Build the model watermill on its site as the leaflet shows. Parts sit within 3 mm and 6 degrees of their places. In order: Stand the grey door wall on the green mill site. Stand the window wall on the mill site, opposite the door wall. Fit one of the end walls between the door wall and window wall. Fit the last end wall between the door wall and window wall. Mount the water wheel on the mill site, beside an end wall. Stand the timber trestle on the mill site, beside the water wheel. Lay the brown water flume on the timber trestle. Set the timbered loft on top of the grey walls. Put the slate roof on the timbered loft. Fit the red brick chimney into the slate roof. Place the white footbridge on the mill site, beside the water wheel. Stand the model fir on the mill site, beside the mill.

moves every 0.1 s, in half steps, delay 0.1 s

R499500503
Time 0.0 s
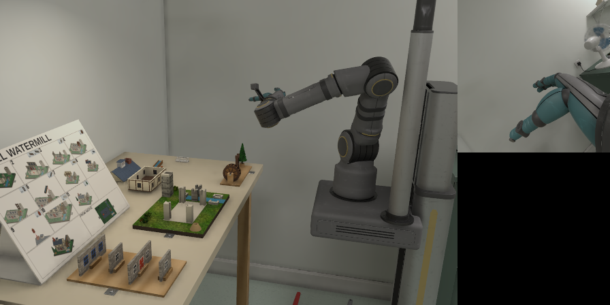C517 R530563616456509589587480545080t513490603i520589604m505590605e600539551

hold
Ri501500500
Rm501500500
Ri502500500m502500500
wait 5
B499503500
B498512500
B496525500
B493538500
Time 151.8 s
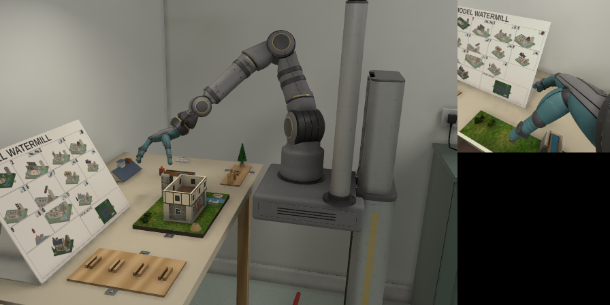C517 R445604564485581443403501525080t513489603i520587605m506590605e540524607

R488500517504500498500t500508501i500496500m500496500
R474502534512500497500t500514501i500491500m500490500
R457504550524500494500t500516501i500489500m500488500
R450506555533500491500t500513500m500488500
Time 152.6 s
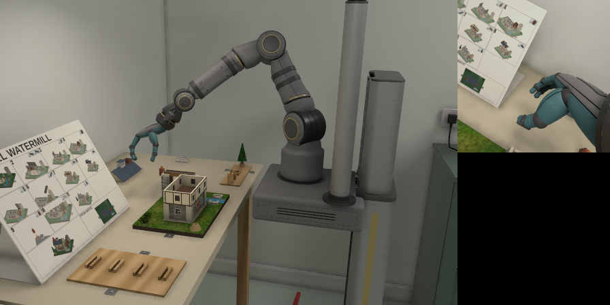C517 R434606578492594466403501525045t513511604i520569605m505569605e532524601

R445506562546502490500t500503500i500499500m500499500
R447510561546502490500t500507499i500497499m500497499
R447512561545500488500t500501500i500499500m500499500
R447514563545500488500t500504500i500497500m500496500
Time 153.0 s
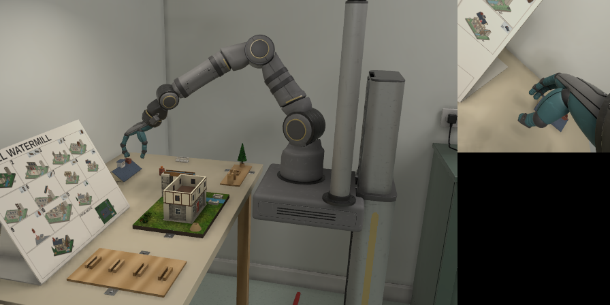C517 R425607590498600493403500526038t513515604i519566605m505567605e523527595

R447514563545500488500t500497500i501500500m500499500
R447514563546500490500e444548488
R448516561544500491500t500497500i500501500m500501500
R449520562544500491500
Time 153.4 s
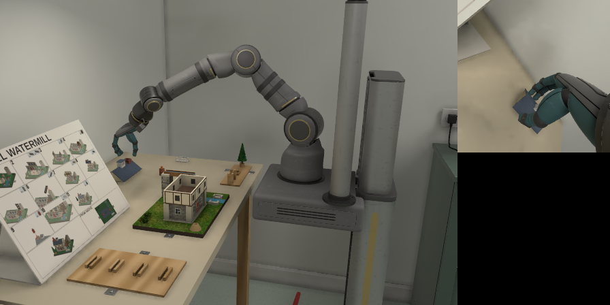C517 R416610602506598520403501525038t513514604i520565605m505565605e513534592

R449522562544500491500
R449524562545500488500
R450528564543500489500
R454532563540500491500
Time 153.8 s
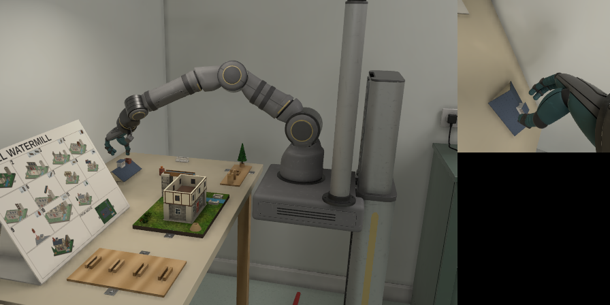C517 R407613614513588545403501526039t513513604i520566605m505565605e503545590

R463536554526500495500
R477534541514500498500
R490524526
hold
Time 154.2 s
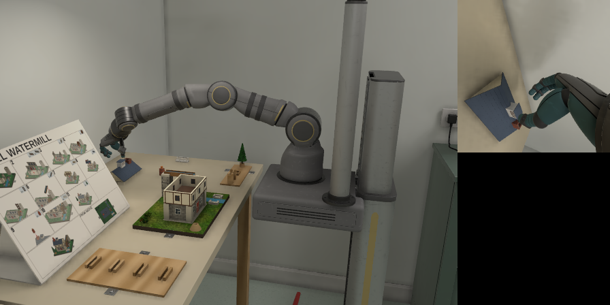C517 R401619623516580558404500526039t513513604i520566605m505565605e496559588

R500502504
hold
hold
R502512510
R505526520500498500500
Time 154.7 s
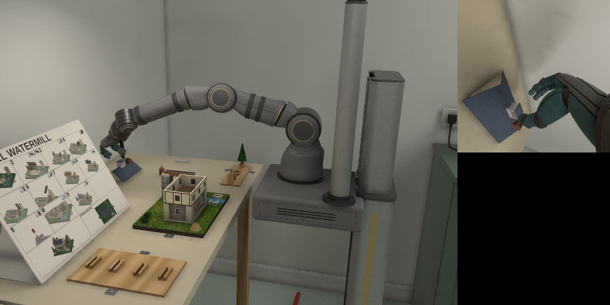C517 R401620624516580558403500526039t513513604i520566605m505565605e495561588

R506536528
R506536528
R507532525
R507528521
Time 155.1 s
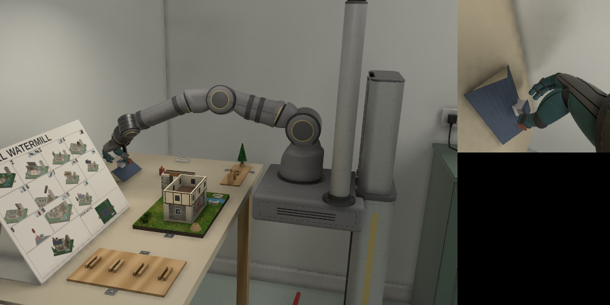C517 R402625628515580558403500525039t513513604i520566605m505565605e495563590

R505518515
hold
hold
hold
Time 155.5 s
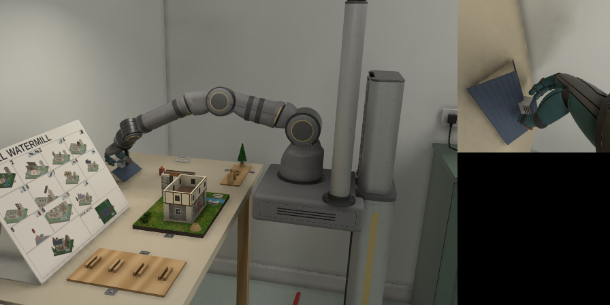C517 R402629631515580558403500525039t513513604i520566605m505565605e495564591

Rt500503500i500498500m500497500
Rt500505500i500495500m500495500
hold
Rt500504500i500495500m500495500
Rt500504500i500496500m500495500
Ri500496500m500495500
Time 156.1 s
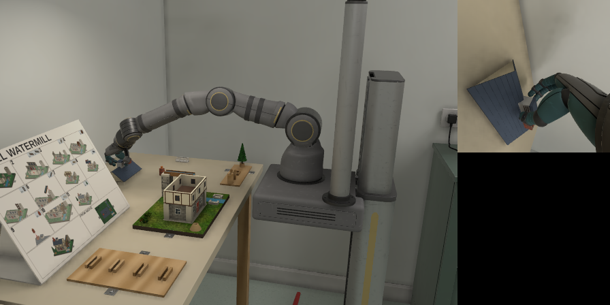C517 R402629631515580558403500525029t513518604i520560605m505560605e495564591

Rt500503500i500496500m500495500
Rt500504500i500496500m500495500
Rt500504500i500496500m500495500
Rt500504500i500496500m500495500
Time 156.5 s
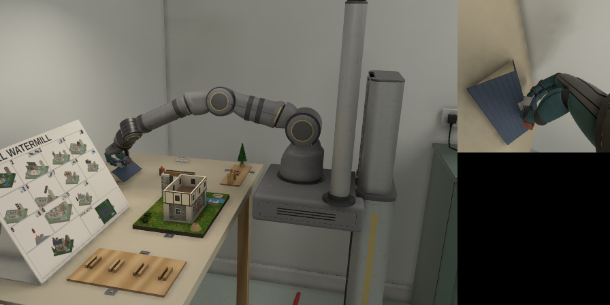C517 R402629630515580558403500525021t513521604i520556605m505554605e495564591

Rt500504500i500496500m500495500
Rt500499500i500496500m500500499
Ri500495500m500501499
Ri500495500
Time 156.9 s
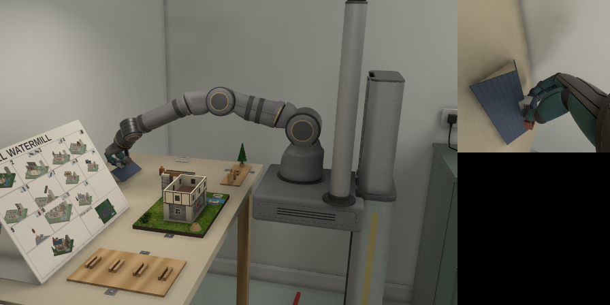C517 R402629630515580558403500525015t513523605i520552605m506551606e495564591

Rt500506499i500500499m500497500
Rt501511498i500499499m500495499
Rt501515496i499498498m500494498
Rt501512497i499496499
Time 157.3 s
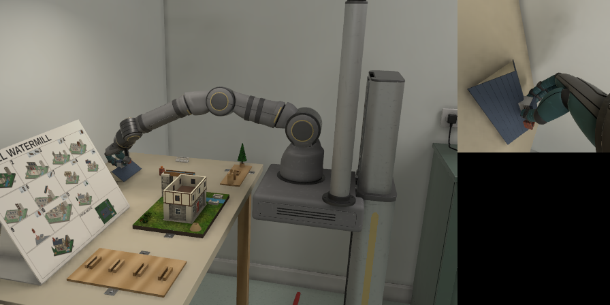C517 R402629630515580558403500525014t513523605i520551605m506551605e495564591

R501496502i499495499m499494498
R502480499
R504464498500496500500i499494498
R509448491500484500500
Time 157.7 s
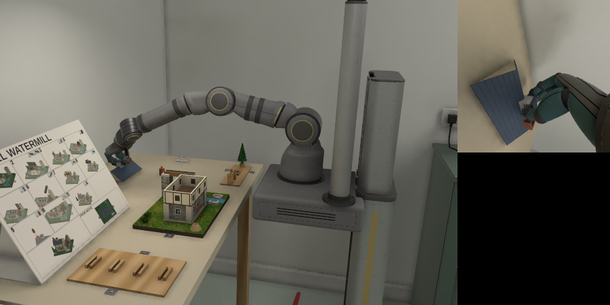C517 R402628631515580558403500525013t513525604i520551605m505551605e495564591

R518444485500470500500
R524446476497460499500
R531454471497456499500
R533460467499454498500
